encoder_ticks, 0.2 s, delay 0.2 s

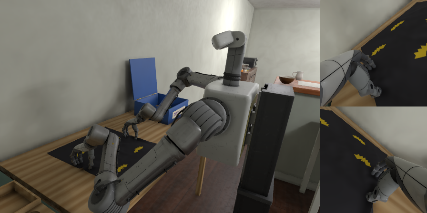R joints 81 53 -116 109 23 -48 111, 656 -182 796, 1 1 -100, 100 3 1, 59, tips 12 12 134, 25 86 135, 7 88 135, -11 88 132. L joints 29 36 -41 108 18 -78 52, 652 202 796, 1 0 -100, -100 2 -1, 64, tips 12 -9 133, 25 -88 135, 6 -91 135, -11 -90 131. Torso joints 693. Base. Camera -94 855 1426, 44 -84 -31, -87 -49 7
2967,2656,727,3287,2314,1500,3314,59,12,12,134,25,86,135,7,88,135,-11,88,132,2383,2460,1585,3277,2256,1157,2638,64,12,-9,133,25,-88,135,6,-91,135,-11,-90,131,693,0,0,2048

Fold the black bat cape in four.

2965,2655,727,3285,2313,1501,3314,46,13,18,134,25,78,135,7,81,135,-11,80,132,2383,2460,1585,3274,2258,1158,2638,51,13,-17,133,25,-81,135,6,-85,135,-11,-82,132,693,0,0,2048
